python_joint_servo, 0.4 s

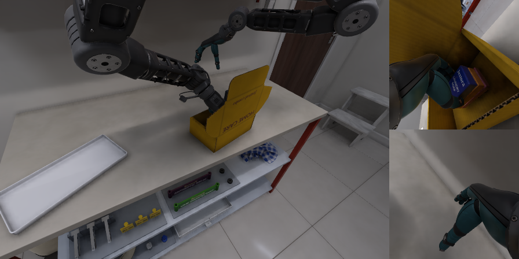R joints -56 15 10 143 10 -49 14, 256 -295 1055, 3 4 -100, 100 -9 2, 96, tips 15 -12 123, 21 106 124, 4 106 125, -13 107 122. L joints 45 1 -118 82 -81 57 44, 74 -106 907, -22 -41 -88, 93 -37 -6, 51, tips 15 -14 124, 22 -80 126, 4 -80 126, -13 -71 121. Torso joints 621. Base. Camera -74 460 1359, 33 -67 -66, -88 -48 5
right.servo_j([-0.983, 0.265, 0.175, 2.491, 0.182, -0.854, 0.251])
right.gripper.move(0.096)
right.move_thumb(0.015, -0.012, 0.123)
right.move_index(0.021, 0.106, 0.124)
right.move_middle(0.004, 0.106, 0.125)
right.move_ring(-0.013, 0.107, 0.122)
left.servo_j([0.792, 0.010, -2.060, 1.424, -1.413, 0.993, 0.776])
left.gripper.move(0.051)
left.move_thumb(0.015, -0.014, 0.124)
left.move_index(0.022, -0.080, 0.126)
left.move_middle(0.004, -0.080, 0.126)
left.move_ring(-0.013, -0.071, 0.121)
torso.move(0.621)
base.move(0.000, 0.000, 0.000)

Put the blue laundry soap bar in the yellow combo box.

left.servo_j([0.837, 0.028, -2.052, 1.512, -1.419, 0.998, 0.841])
left.gripper.move(0.064)
left.move_thumb(0.016, -0.006, 0.124)
left.move_index(0.022, -0.089, 0.126)
left.move_middle(0.004, -0.089, 0.125)
left.move_ring(-0.013, -0.082, 0.121)
